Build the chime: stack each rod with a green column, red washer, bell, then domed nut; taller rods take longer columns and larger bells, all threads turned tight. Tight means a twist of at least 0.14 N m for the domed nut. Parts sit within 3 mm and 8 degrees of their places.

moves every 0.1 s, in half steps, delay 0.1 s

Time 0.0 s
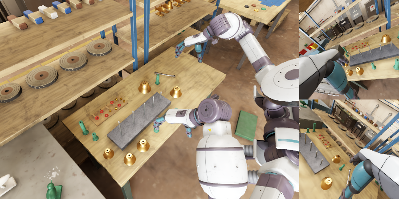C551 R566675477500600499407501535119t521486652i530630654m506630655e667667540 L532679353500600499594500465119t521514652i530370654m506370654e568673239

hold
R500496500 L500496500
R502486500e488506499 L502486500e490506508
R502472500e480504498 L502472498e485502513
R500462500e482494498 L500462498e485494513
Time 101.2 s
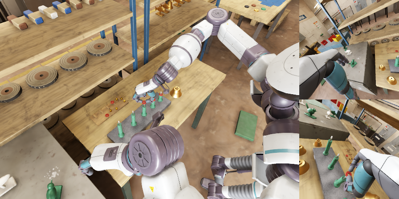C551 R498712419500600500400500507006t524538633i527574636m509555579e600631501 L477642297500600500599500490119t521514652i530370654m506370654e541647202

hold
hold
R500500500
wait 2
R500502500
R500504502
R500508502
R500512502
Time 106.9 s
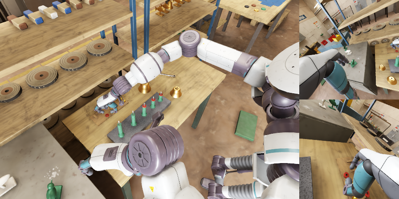C551 R440741421501600500400501499019t524530633i526586635m509555593e562649472 L477642297500600500599500490119t521514652i530370654m506370654e541646202

R496504501
hold
hold
hold
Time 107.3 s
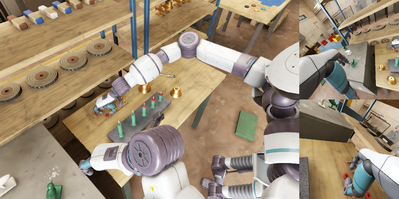C551 R439742421500600500400500499019t524530633i526586635m509555593e561650472 L477642297500600500599500490119t521514652i530370654m506370654e541646202

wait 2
R500506500500496502500
R500512500500494502500
R500520502500494500500
R500520502500494500500
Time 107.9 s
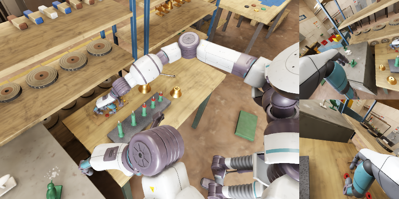C551 R439744421500600500400500496019t524530633i526586635m509555593e562651472 L477642297500600500599500490119t521514652i530370654m506370654e541646202

R500522500
R500518500500498500500
R500510500
hold
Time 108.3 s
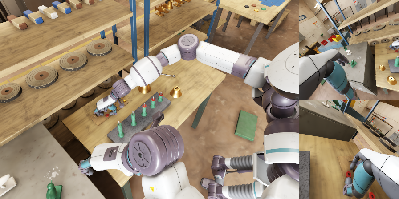C551 R439748421500600500400500494019t524530633i526586635m509555593e561654471 L477642297500600500599500490119t521514652i530370654m506370654e541646202

R500500500
hold
Rt500502500i500499500
Rt500505500i500495500
hold
Ri500496500
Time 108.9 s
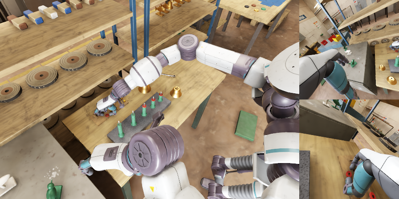C551 R439748422500600500400500493015t524533633i526583635m509555593e561654471 L477642297500600500599500490119t521514652i530370654m506370654e541646202

Rt500502500i501496500
Ri501496500
Rt500502500i501496500
Rt500503500i500496501
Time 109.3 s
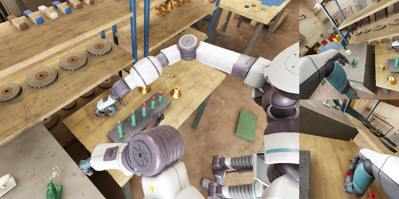C551 R439748421500600500400500493010t524536633i527578635m509555593e561654471 L477642297500600500599500490119t521514652i530370654m506370654e541646202

Rt500503500i500496501
Rt500503500i500495500
Rt500499500i500499500
Rt500501498i500498498
Rt500504498i501496498m500500496
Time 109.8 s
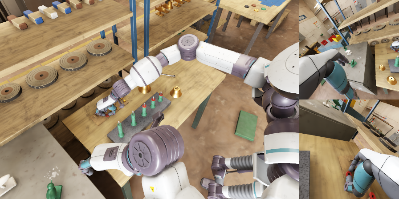C551 R439748421500600500400500493006t524538634i526574636m509555593e561654471 L477642297500600500599500490119t521514652i530370654m506370654e541646202

hold
Rt501506498i501495498m500500496
Ri501494498m500500496
R498494500t501507498i501493497m500500496
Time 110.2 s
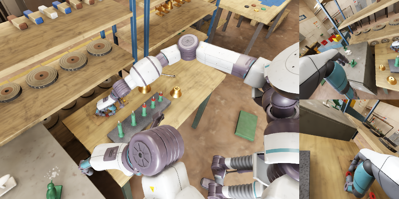C551 R439748421500600500400500493006t524538633i527574636m509555589e561654471 L477642297500600500599500490119t521514652i530370654m506370654e541646202

R498484500m500500496
R500468498m500500496
R502452498e506470510
R504430499m500500496e508454512
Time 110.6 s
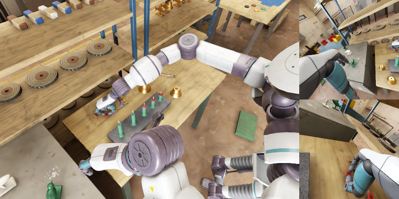C551 R438745421500600500400500493006t524538634i527574636m509555584e562652472 L477642297500600500599500490119t521514652i530370654m506370654e541646202

R511414498e511446515
R518400494e516444518
R527400488m500501498e524444522
R541406483e529442525
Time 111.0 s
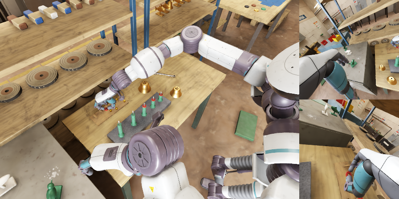C551 R440728421499600500400499494006t524538634i527574636m509555580e564642475 L477642297500600500599500490119t521514652i530370654m506370654e541646202

R556418480
R565440474
R568460472
R559482476
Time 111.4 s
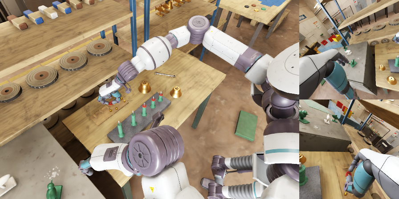C551 R451710416499600500400499494007t524538634i527574636m509556578e571631481 L477642297500600500599500490119t521514652i530370654m506370654e541646202

R546492480
R541500481
R548502480e516490512
R563502475e521486515
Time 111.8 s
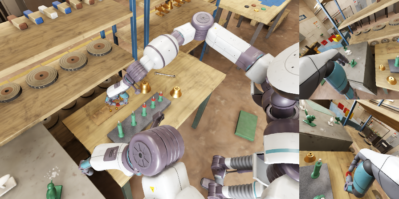C551 R462708411499600500400499494007t524538634i527574636m509556578e576629485 L477642297500600500599500490119t521514652i530370654m506370654e541646202

R576500470
R573498469
R561502475
R538502484
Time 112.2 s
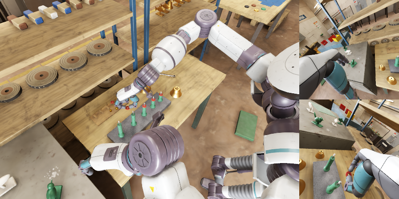C551 R476707405499600500400499494007t524538634i527574636m509556578e581627488 L478642297500600500599500490119t521514652i530370654m506370654e541646202

R521502490
R510502494
R505502497498502498500
hold
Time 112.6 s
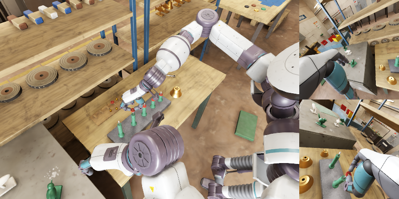C551 R482708402500600500400500493007t524538634i527574636m509556578e582627489 L477642297500600500599500490119t521514652i530370654m506370654e541646202

hold
hold
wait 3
R500504500
R500510502
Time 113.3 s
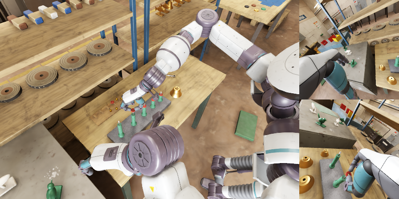C551 R482708402500600499400500494007t524538634i527574636m509556578e582627489 L477642297500600500599500490119t521514652i530370654m506370654e541646202

R500512502
R500512500
R500512500
R500512500
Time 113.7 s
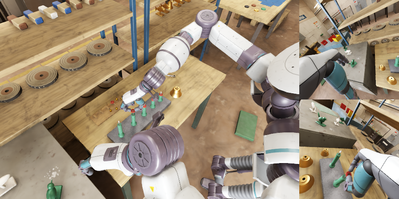C551 R482710402501600499400501494007t524538634i527574636m509556578e582628489 L477642297500600500599500490119t521514652i530370654m506370654e541646202

R500510500e495498495
R500512500
R500512500
R500512500
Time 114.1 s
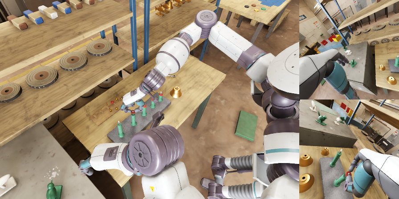C551 R482713402501600500400500494007t524538634i527574636m509556578e581629489 L477642297500600500599500490119t521514652i530370654m506370654e541646202

R500510500
R500512498
R500512498
R500512500
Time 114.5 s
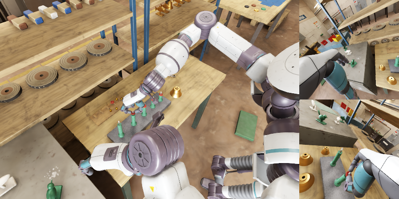C551 R482715402501600499400501494007t524538634i527574636m509556578e581630489 L477642297500600500599500490119t521514652i530370654m506370654e541646202

R500510500
R500508500
hold
hold
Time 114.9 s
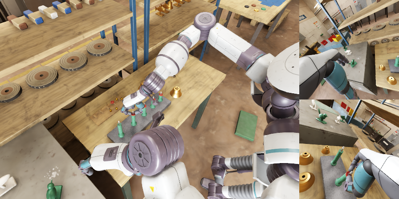C551 R482717402500600499400500494007t524538634i527574636m509556578e581631489 L477642297500600500599500490119t521514652i530370654m506370654e541646202

Rt500505498i501496498
Rt500501500i500499500
Rt500499500i500501500
R500500500
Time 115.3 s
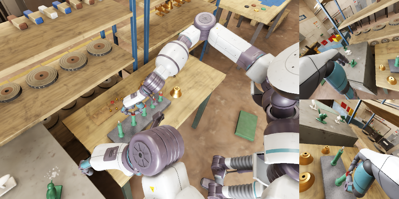C551 R482717402501600499400500494007t524538634i527574636m509556578e581631489 L477642297500600500599500490119t521514652i530370654m506370654e541646202

R500492500t500498500i500502500
R500480502t500498500
R497462503t500496500i499506500m500499505
R494454507t500494499i499508499m500498509
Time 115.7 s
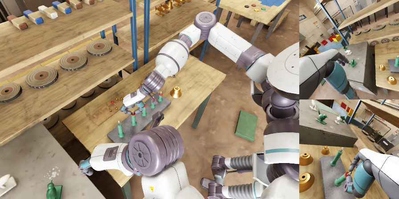C551 R482715403501600499400501494010t524536634i527576636m509556578e581631489 L477642297500600500599500490119t521514652i530370654m506370654e541646202

R483466521498500498500t500493500i499509499m500499510
R467490538499500496500t500497500m500500508
R451516553495502493500m500500505e498504500
R443534563495502493500t500501500m500500504
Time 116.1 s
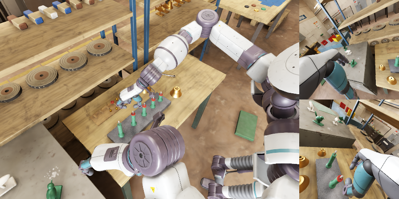C551 R477709408502600499400502494020t524530634i525585635m509554590e582628490 L478642297500600500599500490119t521514652i530370654m506370654e541646202

R440544566495502493500
R445544561495502495500
R456540550495502497500
R466532540497502497500
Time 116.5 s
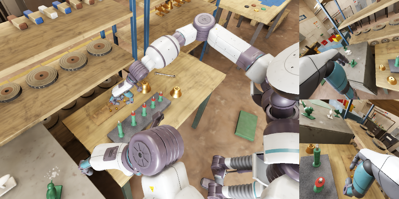C551 R466718421508600495400508496019t524530633i525586635m509554593e580633489 L477642297500600500599500490119t521514652i530370654m506370654e541646202

R472530535498500498500
R469530536498500498500
R459542546497502497500
R448552556495502495500e477534483
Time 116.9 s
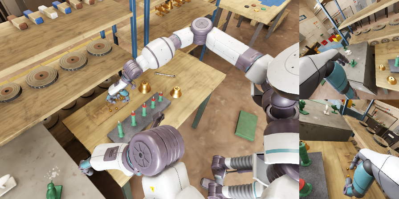C551 R460725429510599492401510496019t524530633i525586635m509554593e578638488 L478642297500600500599500490119t521514652i530370654m506370654e541646202

R445558561495502493500
R445554561495502495500
R453548553497502497500
R462538543497502497500
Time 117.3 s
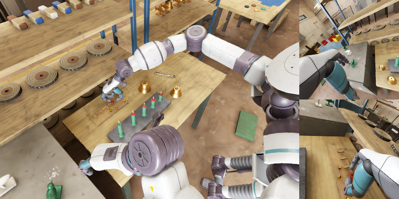C551 R449736442515598488401515497019t524530633i525586635m509554593e572647483 L477642297500600500599500490119t521514652i530370654m506370654e541646202

R475524527
R486514515
R494506507
R497502503
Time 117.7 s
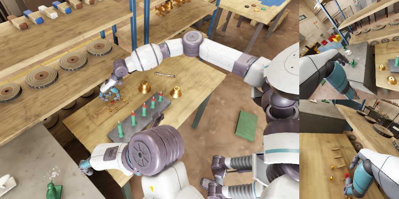C551 R444741447516598487401516497019t524530633i525586635m509554593e568653479 L477642297500600500599500490119t521514652i530370654m506370654e541646202

R500500502
hold
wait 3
R500504498500500502500
R502508498501500504500
